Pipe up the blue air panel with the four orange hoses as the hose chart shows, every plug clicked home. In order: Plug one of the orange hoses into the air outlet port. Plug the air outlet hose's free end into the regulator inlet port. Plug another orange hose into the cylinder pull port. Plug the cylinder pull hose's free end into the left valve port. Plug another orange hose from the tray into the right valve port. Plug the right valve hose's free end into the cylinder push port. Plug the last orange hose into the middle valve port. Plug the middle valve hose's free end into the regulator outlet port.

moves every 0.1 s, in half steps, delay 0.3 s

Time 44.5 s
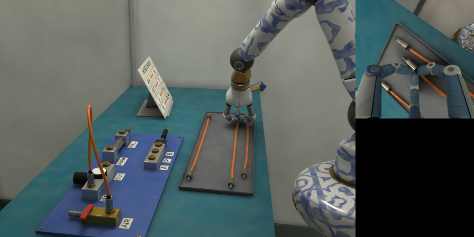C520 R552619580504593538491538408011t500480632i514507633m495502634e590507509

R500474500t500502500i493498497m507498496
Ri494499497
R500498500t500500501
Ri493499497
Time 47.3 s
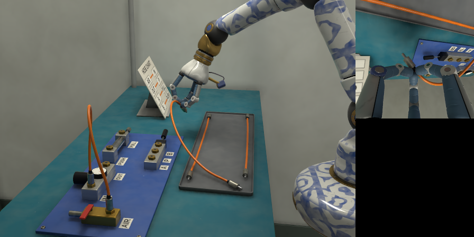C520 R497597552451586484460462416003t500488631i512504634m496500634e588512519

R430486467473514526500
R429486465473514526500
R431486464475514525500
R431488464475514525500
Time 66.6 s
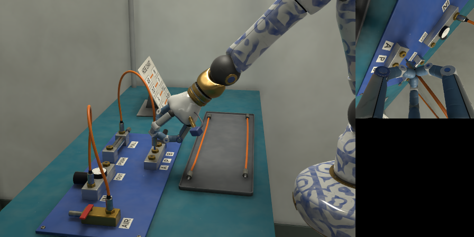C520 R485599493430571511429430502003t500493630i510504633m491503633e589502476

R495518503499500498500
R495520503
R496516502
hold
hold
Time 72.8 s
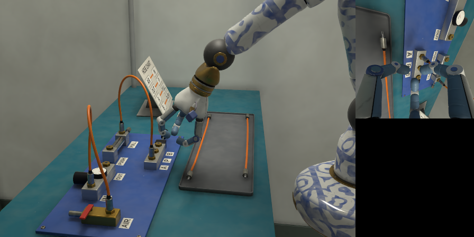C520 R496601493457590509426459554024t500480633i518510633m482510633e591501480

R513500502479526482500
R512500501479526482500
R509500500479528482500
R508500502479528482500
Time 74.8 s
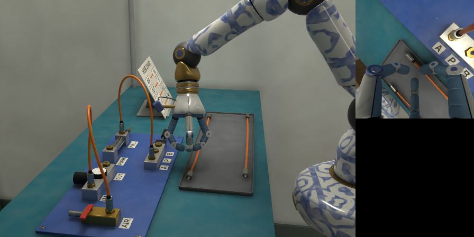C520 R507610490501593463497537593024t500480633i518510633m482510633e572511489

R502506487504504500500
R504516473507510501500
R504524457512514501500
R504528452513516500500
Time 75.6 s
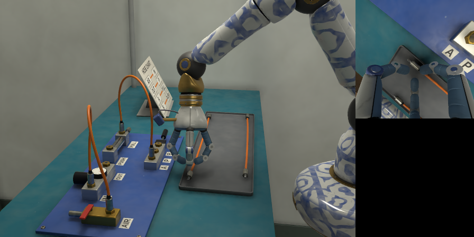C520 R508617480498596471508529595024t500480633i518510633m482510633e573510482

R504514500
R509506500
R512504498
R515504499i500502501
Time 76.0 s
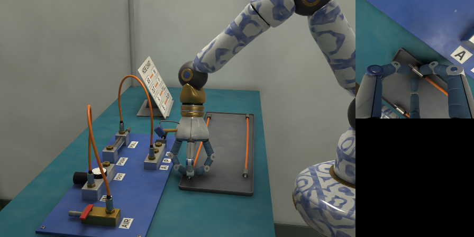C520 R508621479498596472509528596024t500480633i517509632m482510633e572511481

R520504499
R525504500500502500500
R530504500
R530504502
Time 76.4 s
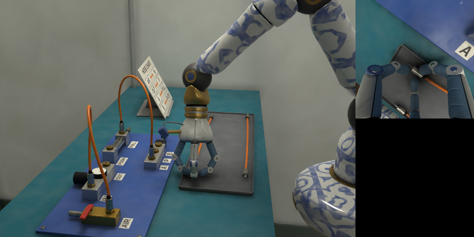C520 R511622479497596472508528596024t500480633i517509632m482510633e574510482

R530500502
R528498501
R516494500i500499500
R505490502
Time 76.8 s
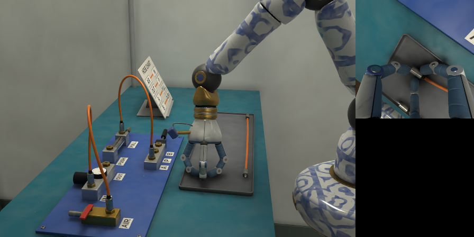C520 R518622479497596472509528596025t500480633i517511633m482510633e578507482

R499488503499496498500
R495488507496494500500
R494490514489488501500
R496492522484484500500
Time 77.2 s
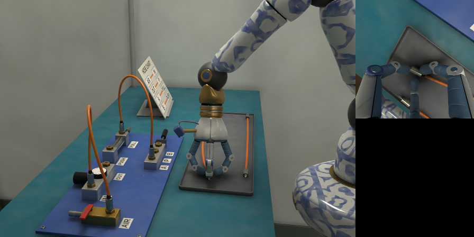C520 R520621479497596472509528596024t500480633i518510633m482510633e580506482

R494492528484482500500
R496492527484482500500
R498494522487484500500
R497496515489490501500
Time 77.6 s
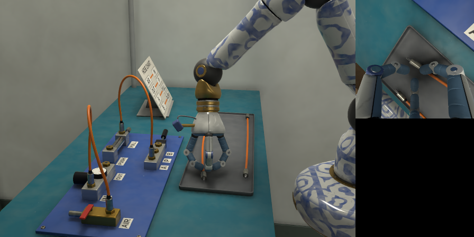C520 R519619482500593464500536593024t500480633i518510633m482510633e578507485

hold
R501500502499498498500
hold
R500500500500500500500
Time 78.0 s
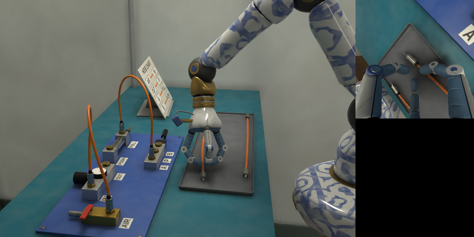C520 R518617486504590456491544589024t500480633i518510633m482510633e574510490

hold
R498502496496502500500
R497504495490502498500
R495508491484504500500
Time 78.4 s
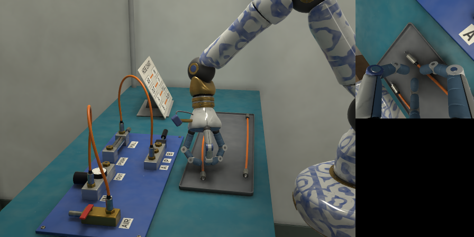C520 R518617486504590456491544589024t500480633i518510633m482510633e574510490

R493508488481506499500
R494510489481506499500
R496510493484506500500
R497514495
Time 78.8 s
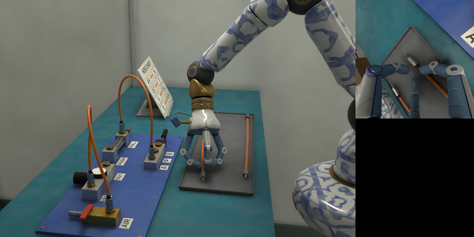C520 R517619484504585447494553585024t500480633i518510633m482510633e571512493

R498518496
hold
R500506500
R499504498499500498500i501503500
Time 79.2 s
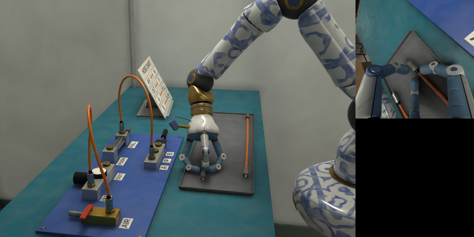C520 R517622482503581442496559581023t500480633i516508632m482510633e569515495

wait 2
R500506500t500503500i499501502m502500501
Rt500506500i497500502m504499501
R499508498i497499501m504499500
Rt500500499i495499500m505499500
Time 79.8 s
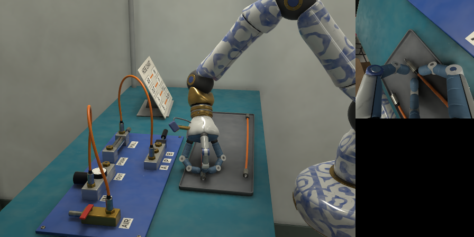C520 R517622483503581442496558581022t500481633i516508631m483509632e568515495

R501510497t500499500i495498500m505499500
Rm505499500
Ri500502500m505499500
R503506496m505499500
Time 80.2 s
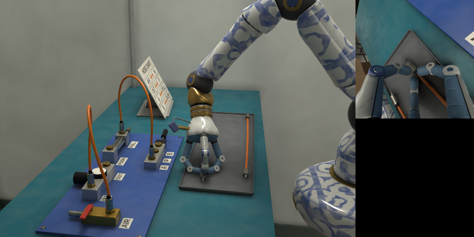C520 R517622483503581441496559581014t500483632i512506632m487506632e568515495

R501496497m505499500
R501484497m502500500
R502472499t500503499i496499499m502499498
R500466500t500505498i493496497m505498496
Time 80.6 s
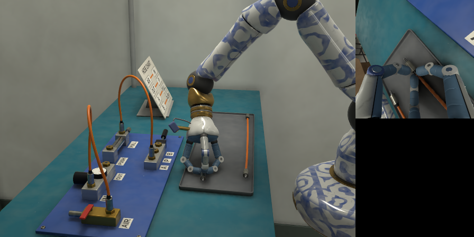C520 R517622482503581441496559581011t500482633i512506632m492504633e568515495

R500458500t500505497i492496496m506497495
R500454500m506498496
R501460502t500502499m507498496
R500472500
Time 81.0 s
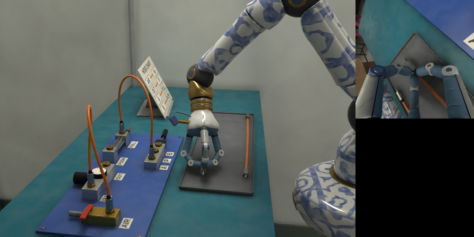C520 R517615482503581441496559581007t500486631i511505632m492503633e572512494

R500484500t500502500i493497496m508497495
R500494500
Ri492497496
Rm509498495
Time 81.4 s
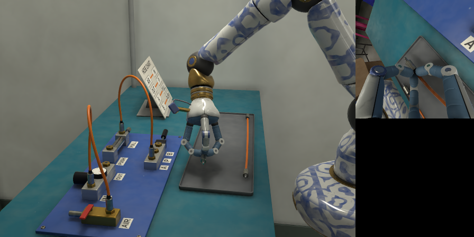C520 R517609482503581441496559581005t500488630i511504632m492502633e575510493

Rt500501500
R499498503502496504500i492498495
R496496505506494506500i491498495
R491494509511490508500t500501500
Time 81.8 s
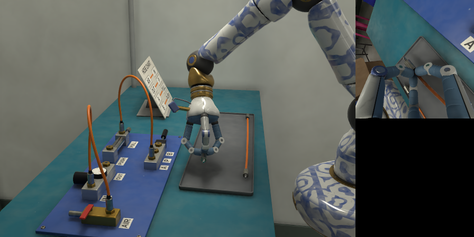C520 R517609482503581441496559581004t500489630i511503633m492501633e575510493

R489494513516486512500
R487492514520482516500
R485488515522480520500t500502500
R485488515524478519500m510498494
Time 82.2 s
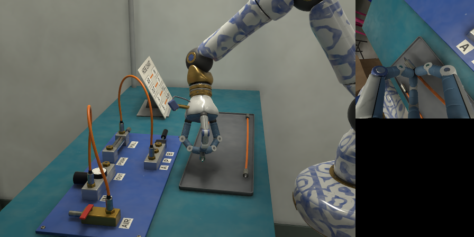C520 R515608484502584446489554584004t500490630i510503633m492501633e576509493

R486490516524478519500
R486490516524478519500i491497495
R486490516525478521500
R486490516525478521500
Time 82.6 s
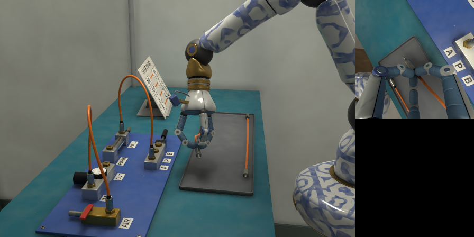C520 R512606488497593462467535588003t500491630i510503633m492501634e580506489

R484490517524478519500t500502499i491497494
R484488520524480519500
R482488521524478519500
R484488520525478521500
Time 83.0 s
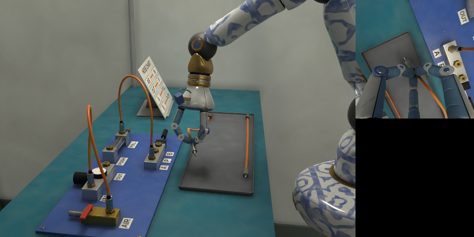C520 R508604492488597478449513585003t500491631i510503633m492501634e584504487

R482490521525478521500
R484488520524478519500
R485490519524480519500
R485490519525480521500m511497493
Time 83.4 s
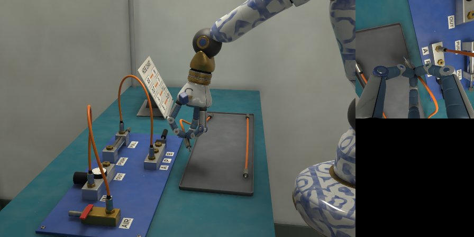C520 R504601497476597492436490576003t500491630i510503633m492501634e589502485

R487492518524478519500
R486492516524478519500
R486492516525478521500
R485490519525478521500
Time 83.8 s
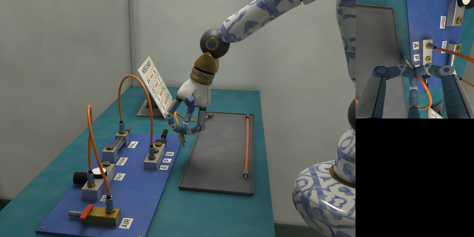C520 R501599502463593504428469561003t500491630i510503633m492501634e593501484

R484488522524478519500i490497494
R484490522524478519500
R484490522525478521500
R484492522525478521500
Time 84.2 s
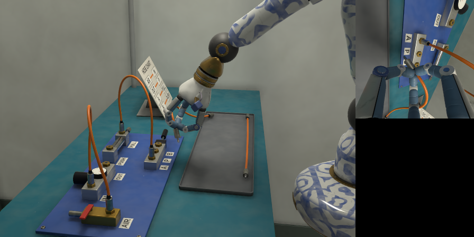C520 R497597505450586511425451544003t500491631i510503633m492501634e595500484

R484492522522480520500
R484494522522480520500
R487498518524480519500
R485504515519482515500
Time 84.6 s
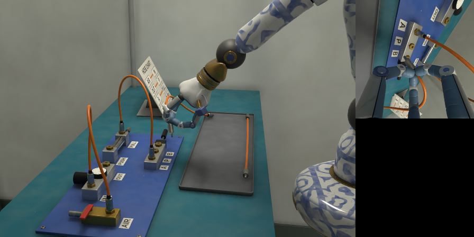C520 R493595510435574517429433519003t500491631i510503633m492501634e597500485

R484508513513488511500
R483518511506494506500t500501500i492499496m509498495
R483524507
R489518506
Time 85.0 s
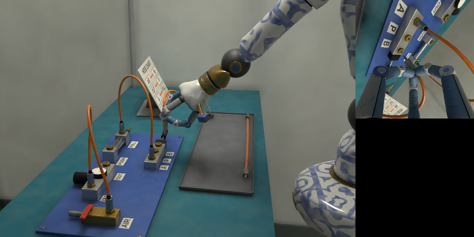C520 R490595514425564517435424501003t500491631i510503633m492501634e594501487

R496506502501500502500i492498495
hold
hold
hold
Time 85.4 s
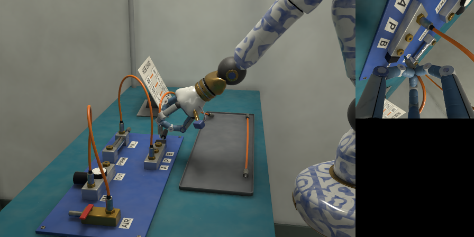C520 R487599515424563517436423500003t500490631i510503634m492501635e590502488

hold
hold
hold
R498502501504500500500
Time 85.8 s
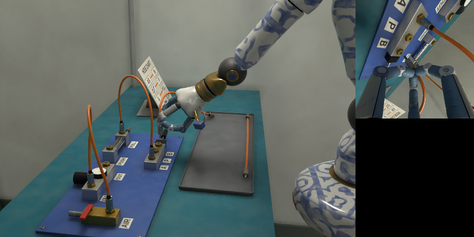C520 R487599515424562517437423499003t500490631i510503634m492501635e590502488

R498506501509500500500
R498510501512500501500
R498510501512500501500
R498512501
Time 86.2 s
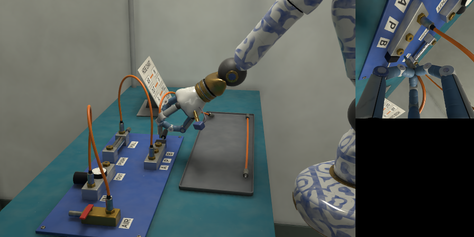C520 R487599515424562519437423497003t500490631i510503634m492501635e589502487

R500514500
R501510502502500499500
hold
hold
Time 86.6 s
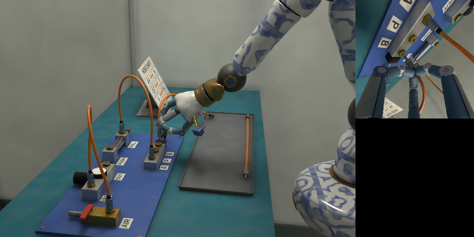C520 R487602515424561522437423493003t500490631i510503634m492501635e586503485

hold
R498500501498500496500
R496502500496500493500
R496502502496500493500
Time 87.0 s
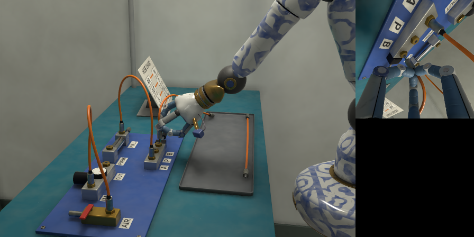C520 R487603515424561522436423492003t500490631i510503634m492501635e586504485

R496502502497500495500
R495502503
R496504505
R496504505
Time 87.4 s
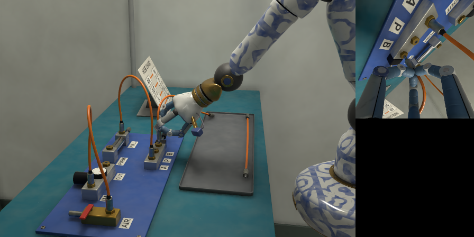C520 R486603515427565521433426494003t500490631i510503634m492501635e585504486

R496504505
R497506504
R500508500
Rm510498494
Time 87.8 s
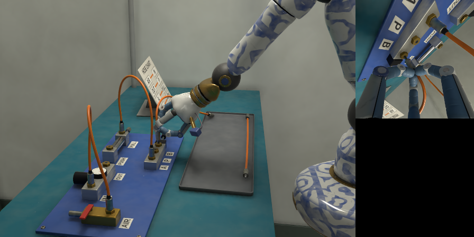C520 R485604516427565521433426494003t500491631i510503634m492501635e584504486

Rt500502499i491497494m510497493
Rm511497493
Ri490497494
hold
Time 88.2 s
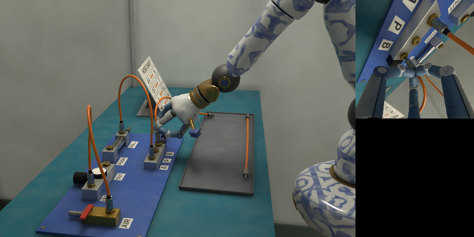C520 R485605516427565521433426494003t500491631i510503634m492502635e583505486

hold
R500512500t500502499
R502520499
R500524500
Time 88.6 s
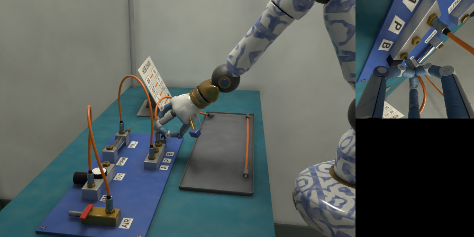C520 R485605516427565521433426494002t500491631i510503634m492502635e583505486

R501528502m512495492
R501532502
R501536502
hold
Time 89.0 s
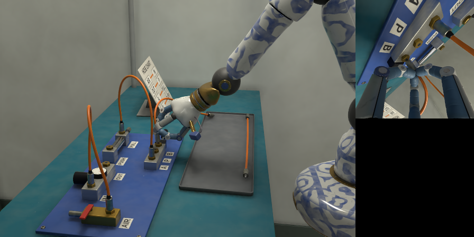C520 R485606516426564521434425494002t500493630i509506634m491504635e582505487

hold
R498520501
R496510502
R496500502
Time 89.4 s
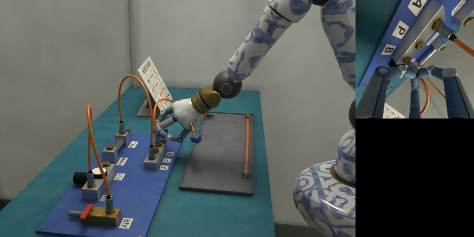C520 R485608516425563521434425494006t500494629i508511633m490506636e581506487

R499494503
R499496503
hold
hold
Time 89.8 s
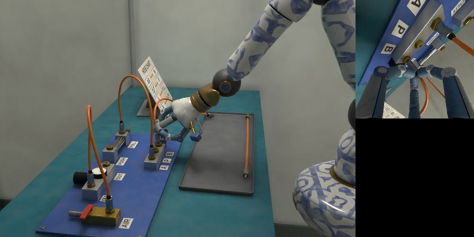C520 R485607516426565521433426494004t500492630i509508634m491503636e582506487

hold
hold
R498510501
R498520501
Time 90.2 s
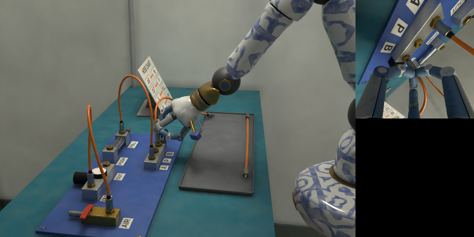C520 R485606516427565521433426494003t500492630i508506634m491501636e582505487

R500528500
R500534500
R498540501
R498544501
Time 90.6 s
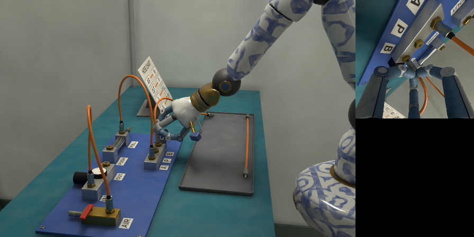C520 R485607516426564521434425494004t500493629i508509634m491504636e581506487

R496542502
R497536504
R497524504
R495510503
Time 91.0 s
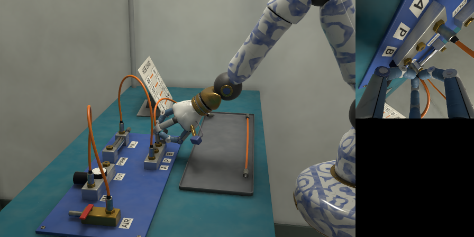C520 R485609516425563521435424494009t500494629i507515632m488508637e580506487

R495498503
R496492502
R496494502
hold
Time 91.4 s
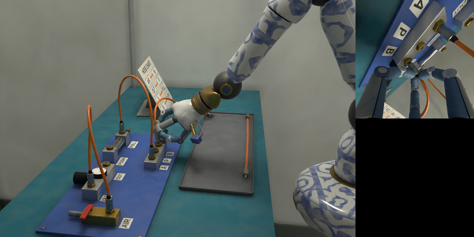C520 R485608516426564521434425494007t500492630i507512632m489506637e581506487

R498502501i491492493
hold
R498504501t500503499i489491492m514495490
R498512501t500506497i485489488m518493485
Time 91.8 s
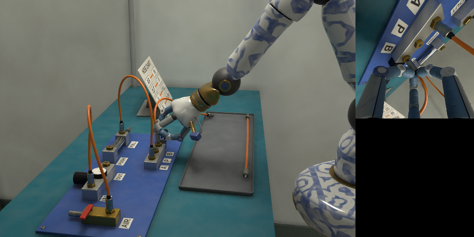C520 R485607516427565521433426494004t500491630i509508634m491502636e582505487

R498522501t500507496i484488486m519492483
R500532500
R498540501m520492484
R498548501
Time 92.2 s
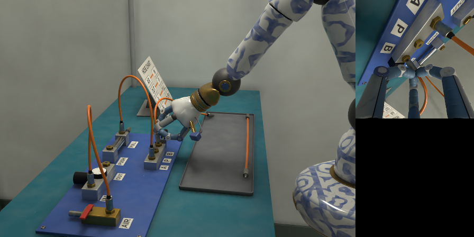C520 R485607516426564521434426494003t500493630i508507634m491502636e582505487

R498552501i486487489
R498550501
Rt500499502
R496534502
